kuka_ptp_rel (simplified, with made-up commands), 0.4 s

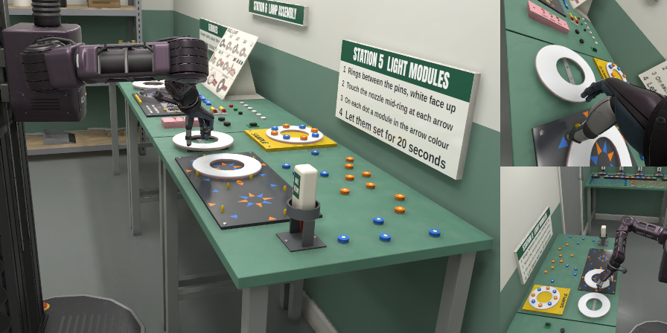R joints 98 16 -114 116 50 -48 69, 418 101 840, 0 0 -100, 64 77 0, 63, tips 12 1 105, 20 77 105, 6 77 105, -8 34 55, -18 33 50. Torso joints 579. Base. Camera 311 -1410 1303, 16 93 -34, 99 -16 4

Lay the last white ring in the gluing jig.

PTP_REL {A1 -3.20, A2 -11.34, A3 1.64, A4 -7.69, A5 -0.60, A6 -3.02, A7 3.52}
SET_torso({t1 -2.0})
